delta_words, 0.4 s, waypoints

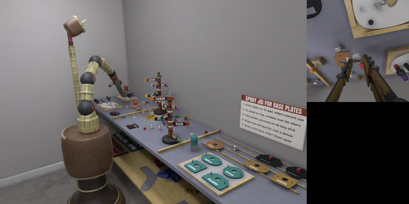R -350 632 2422, 35 93 15, -38 0 93, 31. Base. Camera 761, -1 28 96, 100 5 0

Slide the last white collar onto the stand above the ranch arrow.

R right 59 up 62 near 121 cw 5 close 6
